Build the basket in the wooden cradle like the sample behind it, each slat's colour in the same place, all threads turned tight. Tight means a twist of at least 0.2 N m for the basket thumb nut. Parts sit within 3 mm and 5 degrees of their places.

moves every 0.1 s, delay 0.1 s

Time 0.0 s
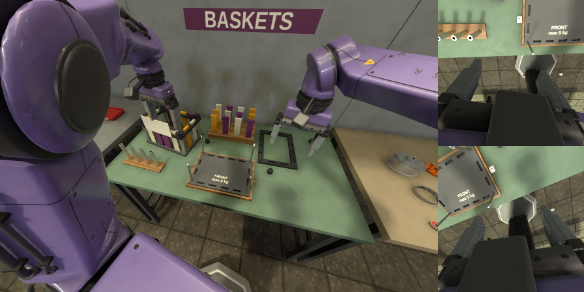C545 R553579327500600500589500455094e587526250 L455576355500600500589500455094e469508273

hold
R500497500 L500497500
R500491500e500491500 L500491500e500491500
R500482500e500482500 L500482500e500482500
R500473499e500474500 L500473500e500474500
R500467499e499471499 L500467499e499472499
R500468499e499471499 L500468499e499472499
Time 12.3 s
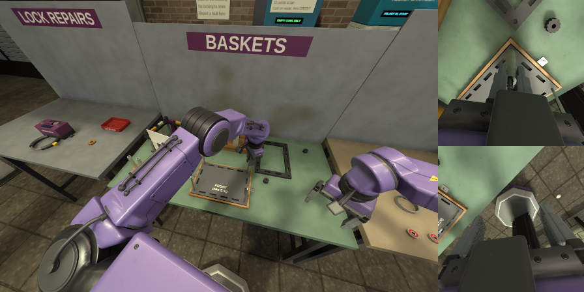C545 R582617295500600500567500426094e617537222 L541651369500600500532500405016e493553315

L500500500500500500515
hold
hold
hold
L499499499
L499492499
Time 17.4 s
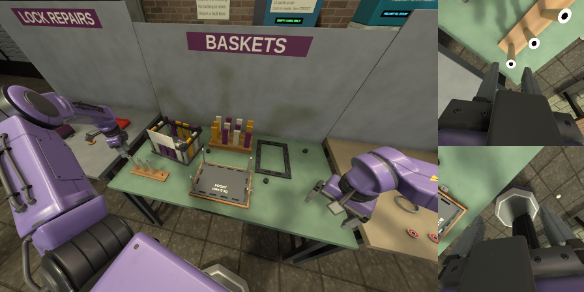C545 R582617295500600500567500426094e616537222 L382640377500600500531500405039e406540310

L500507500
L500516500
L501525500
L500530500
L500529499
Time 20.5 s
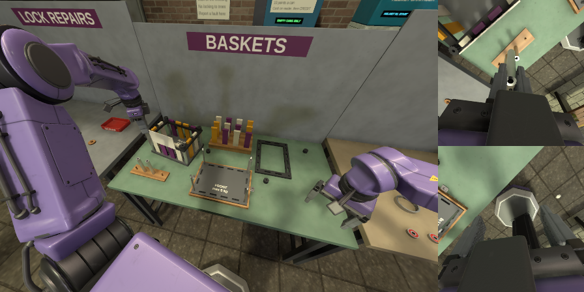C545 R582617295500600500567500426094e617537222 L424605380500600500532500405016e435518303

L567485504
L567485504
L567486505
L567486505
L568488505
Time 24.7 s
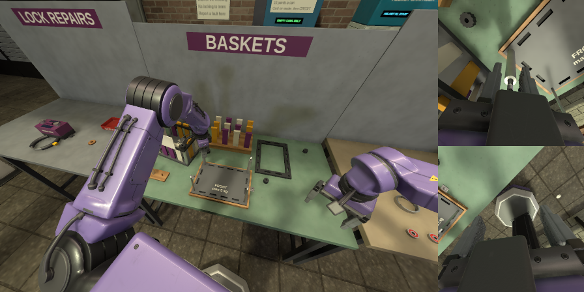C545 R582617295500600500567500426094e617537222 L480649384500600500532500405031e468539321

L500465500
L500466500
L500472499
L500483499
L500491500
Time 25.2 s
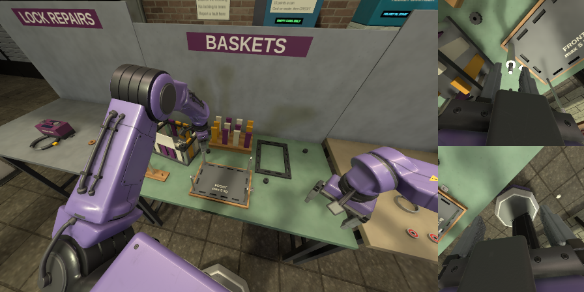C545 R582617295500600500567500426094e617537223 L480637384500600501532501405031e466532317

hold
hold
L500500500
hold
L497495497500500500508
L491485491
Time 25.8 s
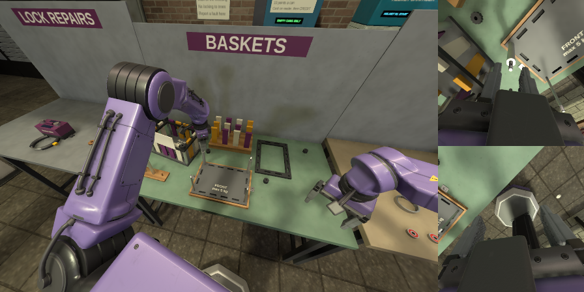C545 R582617295500600500567500426094e617537222 L480636384500600500531500405035e466532317

L481481480
L468485466
L457494456
L450502453e477475475
L445507456499500500500e475480480
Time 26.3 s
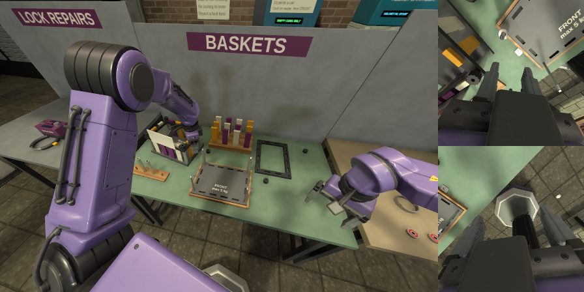C545 R582617295500600500567500426094e617537223 L467631371500600501532501405039e459521308

L441510463
L437511472
L433512482
L431512493
L430512504
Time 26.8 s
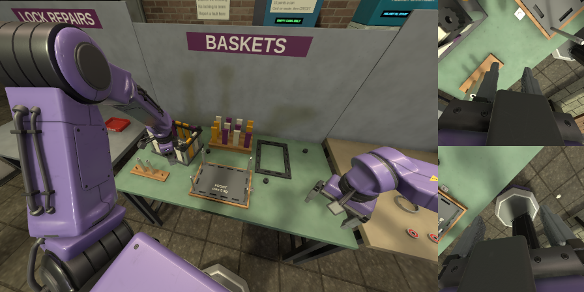C545 R582617295500600500567500426094e617537223 L441636360501600500532500405039e444518305

L431511514
L432510521
L438509523
L448507521
L463505515
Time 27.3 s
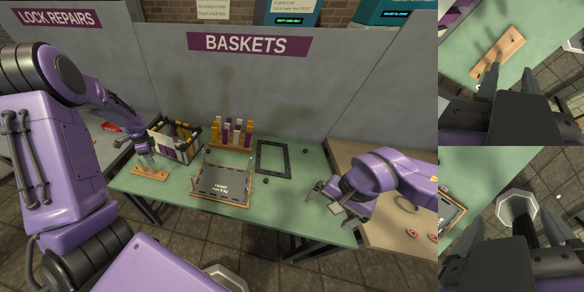C545 R582617295500600500567500426094e617537222 L414640367501600500531499405039e429525310

L479502509
hold
hold
hold
hold
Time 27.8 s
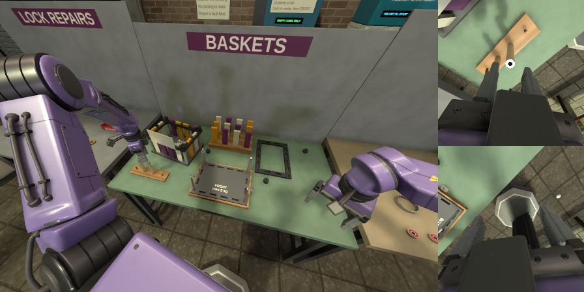C545 R582617295500600500567500426094e617537222 L409640370500600500532500405039e426527312

L500508500
L500517501
L500526501
L500530501
L500529500
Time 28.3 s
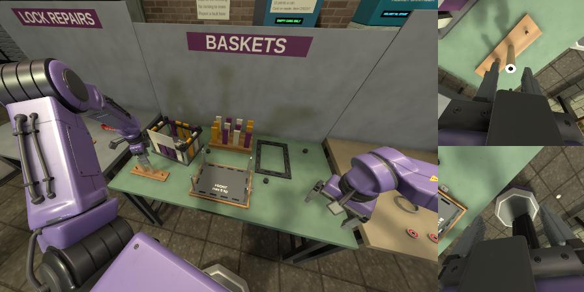C545 R582617295500600500567500426094e617537222 L409647370500600500531500405039e425531315

L500523500
L500514500
hold
hold
hold
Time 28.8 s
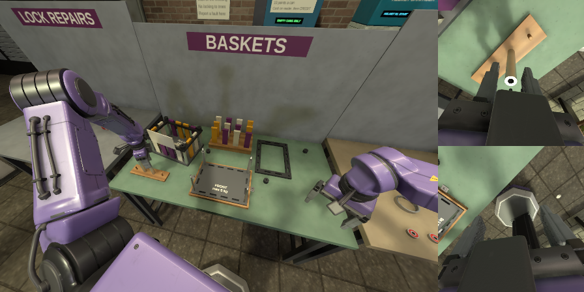C545 R582617295500600500567500426094e617537222 L409653370500600500532500405039e424535317

L500500499500500500460
hold
hold
hold
L500497500
L500485500
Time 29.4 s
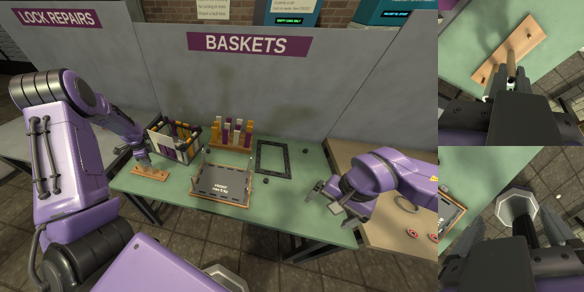C545 R582617295500600500567500426094e617537222 L409653370500600500532500405016e424535317

L500471500e508483489
L502455500
L508446499
L523447497
L540454495
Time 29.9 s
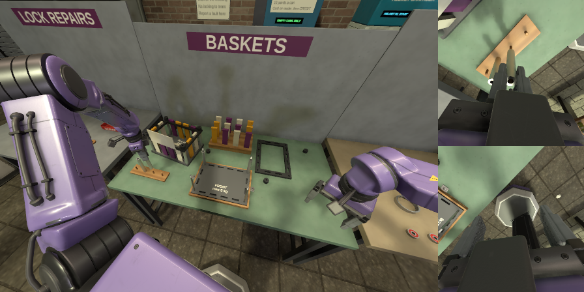C545 R582617295500600500567500426094e617537222 L411637370500600500532500405016e429525310

L556466494
L565475493
L569481491
L569483489
L569483487
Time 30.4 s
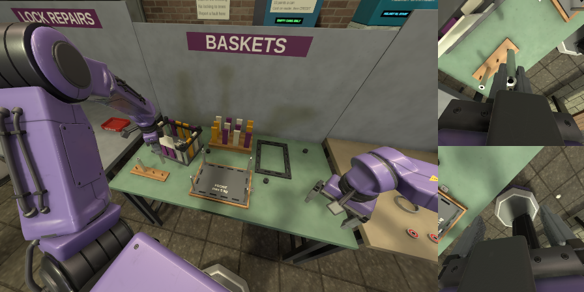C545 R582617295500600500567500426094e616537222 L436625367500600500532500405016e443516302

L569484486
L569484484
L569484482e535492478
L568483480
L568484478
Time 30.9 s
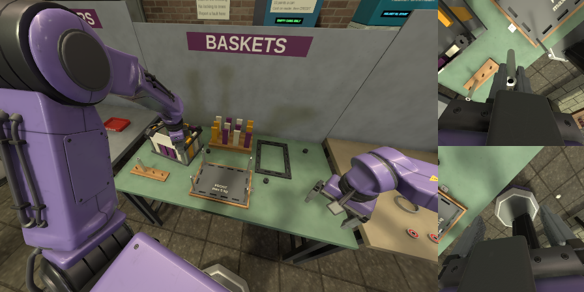C545 R582617295500600500567500426094e617537222 L465618360499600500532500405016e458512294

L567484477
L566483475
L565483473
L565483472
L564484470e514498480
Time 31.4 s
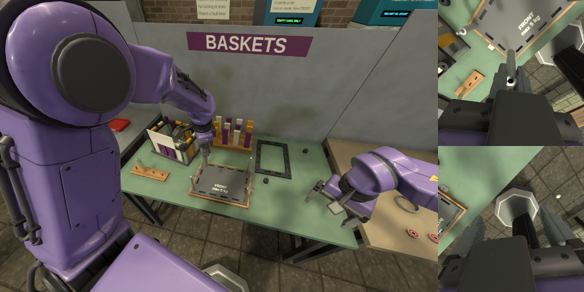C545 R582617295500600500567500426094e617537222 L491612350499600500532500405016e469510283

L564484468e504498487
L563484466e497497494
L562483465e496498497
L560484464e497500503
L558488465e499502508
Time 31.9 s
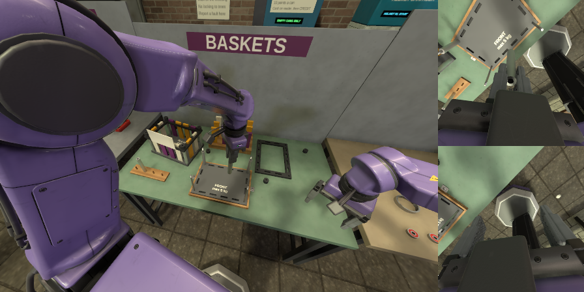C545 R582617295500600500567500426094e617537222 L517605336499600500532501405016e470510279

L547496471e501504512
L535504479e505505511
L520507488
hold
hold
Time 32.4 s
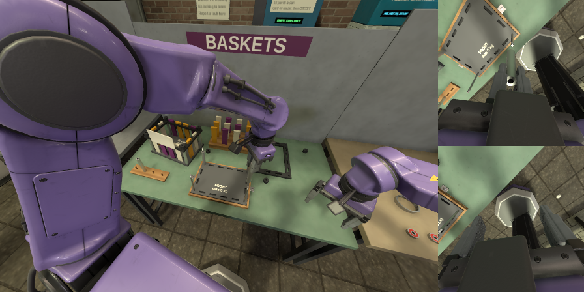C545 R582617295500600500567500426094e616537222 L530606327500600500532500405016e471511282

hold
hold
L500510501e500502508
L500520501e501505515
L500527501e503507517
L500527501
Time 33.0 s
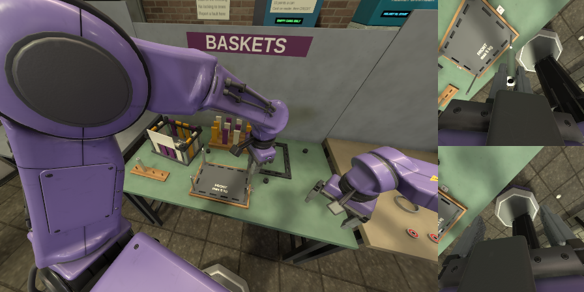C545 R582617295500600500567500426094e617537223 L531608327500600500532500405016e472512285

L500525500
L500525499
L500532499
L500542499
L499553500
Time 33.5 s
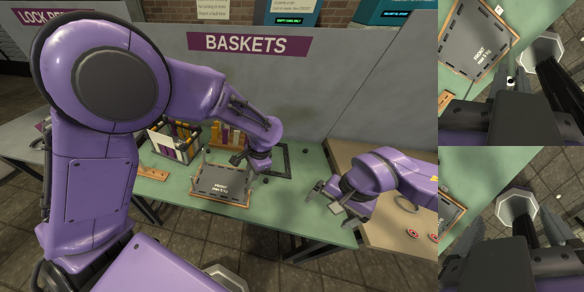C545 R582617295500600500567500426094e617537223 L531621327500600500532500405016e477516290

L499559500
L500559500
L500554500
L500543500
L500531499e510518515
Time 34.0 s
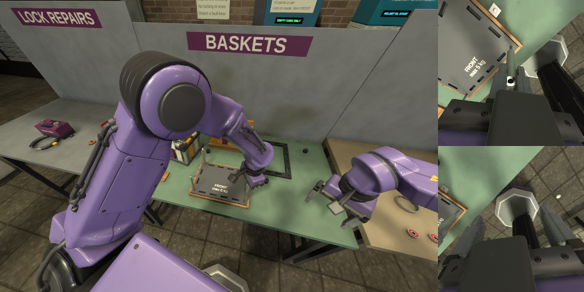C545 R582617295500600500567500426094e616537222 L531645327500600499532500405016e487526298

L500518500e503510511
Le500505508
hold
hold
hold
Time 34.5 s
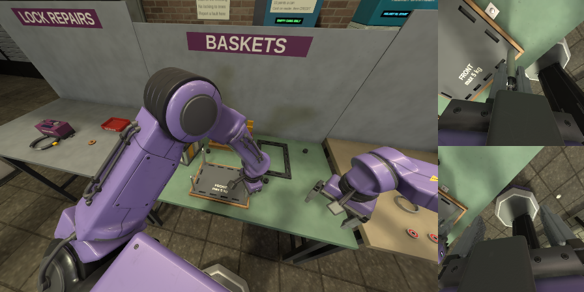C545 R582617295500600500567500426094e617537222 L531651327500600500532500405016e488529301

hold
L499501500500500500515
hold
hold
hold
L500495500
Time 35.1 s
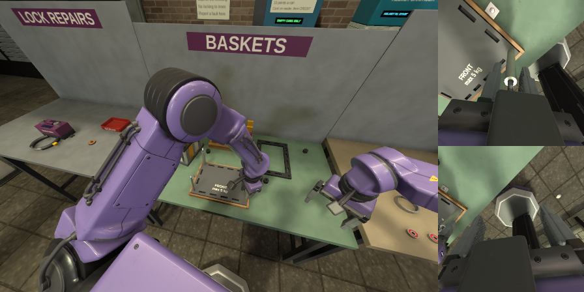C545 R582617295500600500567500426094e617537222 L531651327500600500532500405031e487529301

L500487500
L500476500
L500467500
L500465499
L500468499
